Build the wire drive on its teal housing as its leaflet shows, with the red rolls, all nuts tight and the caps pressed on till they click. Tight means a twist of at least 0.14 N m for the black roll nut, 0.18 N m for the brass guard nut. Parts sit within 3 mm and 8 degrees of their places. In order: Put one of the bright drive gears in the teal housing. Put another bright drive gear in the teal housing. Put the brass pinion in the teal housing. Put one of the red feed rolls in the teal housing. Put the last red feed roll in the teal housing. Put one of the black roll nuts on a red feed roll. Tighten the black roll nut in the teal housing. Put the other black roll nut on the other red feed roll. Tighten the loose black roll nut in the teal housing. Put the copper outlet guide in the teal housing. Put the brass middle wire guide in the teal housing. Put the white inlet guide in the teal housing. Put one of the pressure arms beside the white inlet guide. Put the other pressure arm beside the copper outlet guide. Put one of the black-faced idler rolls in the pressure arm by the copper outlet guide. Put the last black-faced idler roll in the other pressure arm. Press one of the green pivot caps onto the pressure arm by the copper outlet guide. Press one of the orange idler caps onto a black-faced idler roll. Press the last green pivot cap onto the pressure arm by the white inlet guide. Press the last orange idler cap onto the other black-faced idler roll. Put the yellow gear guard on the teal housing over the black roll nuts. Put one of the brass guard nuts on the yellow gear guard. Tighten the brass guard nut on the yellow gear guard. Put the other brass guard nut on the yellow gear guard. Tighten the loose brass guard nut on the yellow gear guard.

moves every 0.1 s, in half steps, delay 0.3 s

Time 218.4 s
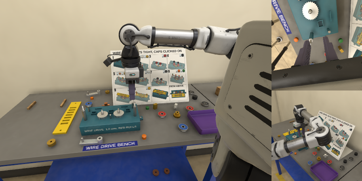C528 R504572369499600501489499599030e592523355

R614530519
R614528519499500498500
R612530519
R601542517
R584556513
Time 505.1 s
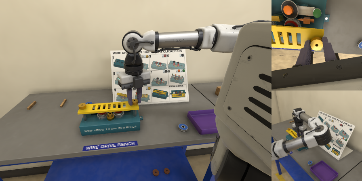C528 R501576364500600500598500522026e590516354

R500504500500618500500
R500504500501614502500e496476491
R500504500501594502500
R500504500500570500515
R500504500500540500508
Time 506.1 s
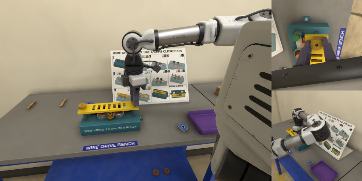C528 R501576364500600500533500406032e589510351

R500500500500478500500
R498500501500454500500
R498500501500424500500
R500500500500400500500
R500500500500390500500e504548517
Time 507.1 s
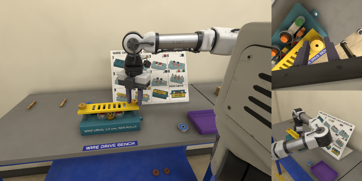C528 R501577364500600500597500476034e590522356

R500500500500386500500e498540511
R500500500500388500500
R500500500500388500500e498504501
R500500500499386498500
R500500500499386498500e495506503
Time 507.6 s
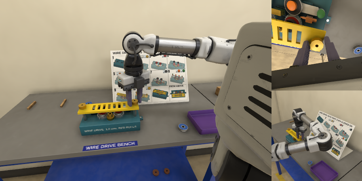C528 R501577364500600500571500570034e590532358

R500502500500386500500e501492497
R500500500500388500500
R502498499500388500500
R500500500499386498500e500498500
R500502500499386498500e501488497
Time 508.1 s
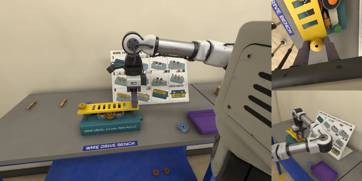C528 R501577364500600500479500598034e590531358

R500500500499386498500
R500500500498386501500e503498498
R498500501498388501500
R500500500500388500500e498504501
R500500500499386498500e500496500
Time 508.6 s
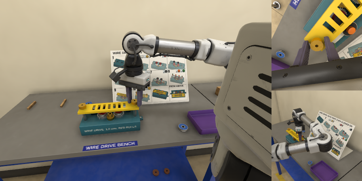C528 R501577364500600500406500534034e589531358

R500500500499390498500e499488498
R500500500500410500500
R500500500500434500500
R500500500500462500500
hold
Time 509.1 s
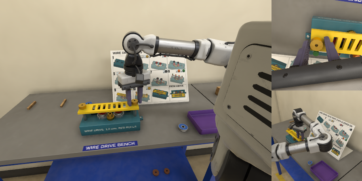C528 R501577364500600500419500441034e589531358

hold
R500500500500502500466
hold
hold
hold
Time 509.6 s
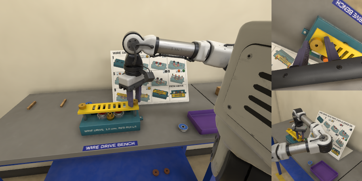C528 R501577364500600500435500424034e589533359

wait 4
R499500498
hold
hold
R499500498500522500500
R499500498500548500500
R499500498500578500500
R499500498500600500500
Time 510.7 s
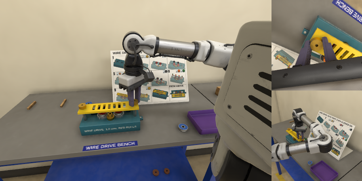C528 R501577364500600500434500425026e589532359

R499500498500612500500
R499500498501614502500
R499500498501614502500
R499500498501614502500
R499500498500616500500
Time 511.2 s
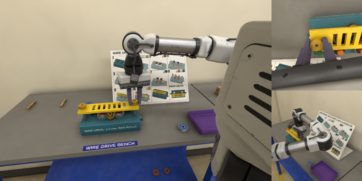C528 R501577364500600500400500494026e590525357

R499500498501616502500
R499500498503614501500e498484494
R497500499502614499500e499492498
R497500499501614502500e498502501
R497500499501614502500e500500500
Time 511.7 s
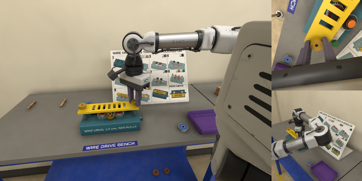C528 R501577364500600500442500581026e590516354

R497500499501614502500e499496498
R497500499503614501500e501502502
R497500499503616501500
R497500499503616501500e499504503
R497500499503614501500e500500500
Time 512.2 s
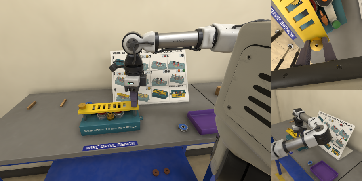C528 R501577364500600499537500593026e590516354

R498500501503614501500e499506503
R498500501503614501500e500500500
R498500501503614501500e499494498
R498500501502614499500e498500501
R498500501500614500500
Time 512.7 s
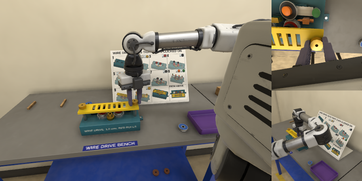C528 R501577364500600500598500518026e590517354

R498500501501614502500e498504501
R500498500503610501500e500500500
R500498500500590500500
R500498500500566500515
R500498500500538500508
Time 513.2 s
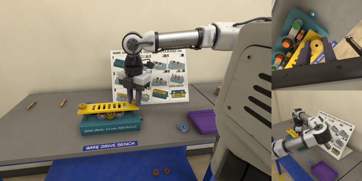C528 R501577364500600500568500427026e590516354

hold
hold
hold
R500500500
R500502500500496500500
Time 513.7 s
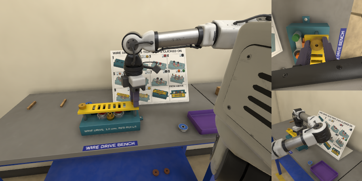C528 R501577364500600500533500406030e590513352

R500502500500478500500
R500500500500452500500
R500500500500422500500e502534513
R500500500500400500500
R500500500500390500500
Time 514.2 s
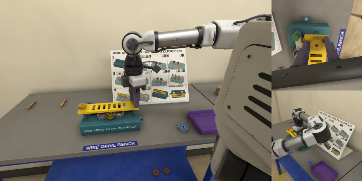C528 R501577364500600500543500409034e590514353

R500500500500388500500
R499500498500386500500e497544514
R499500498500386500500
R500500500499386498500
R500500500499388498500
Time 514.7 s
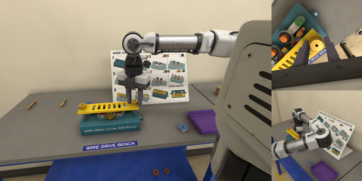C528 R501577364500600500597500477034e590525357

R500500500500388500500
R500502500500386500500e500500500
R500500500500386500500
R500500500500386500500e500502500
R500500500500386500500e501494497
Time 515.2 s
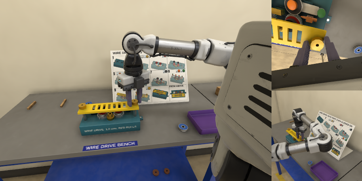C528 R501577364500600500571500570034e589531359

R500500500499388498500
R500500500499388498500e499508503
R498500501500386500500e502496499
R500500500500386500500
R502500499499386498500e503504501
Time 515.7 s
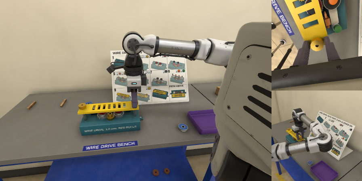C528 R501577363500600500479500598034e589532359

R500500500497386499500e501490497
R498500501499388498500
R500500500500388500500e497508502
R500500500500386500500e502498499
R501500502500386500500
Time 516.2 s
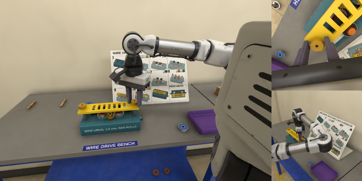C528 R501577364500600500406500534034e589530358

R500500500499390498500
R499500498499410498500e498512504
R500500500500434500500e503478493
R502500499500464500500
R500500500
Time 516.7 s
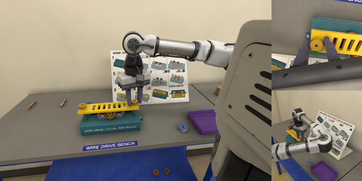C528 R501577364500600500420500440034e589533359

hold
R500500500500500500466
hold
R500500500
hold
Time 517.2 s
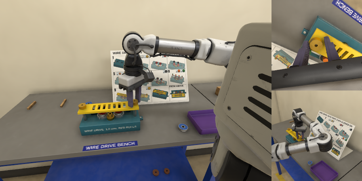C528 R501577364500600500435500424034e589530358

hold
hold
hold
hold
R499500498500522500500
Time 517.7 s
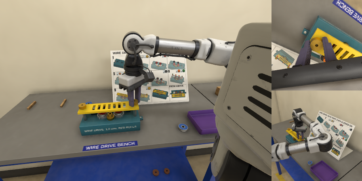C528 R501577364500600500435500424026e590530358

R499500498500548500500
R499500498500578500500
R499500498501600502500
R499500498501612502500e503456486
R499500498501614502500
R499500498501616502500
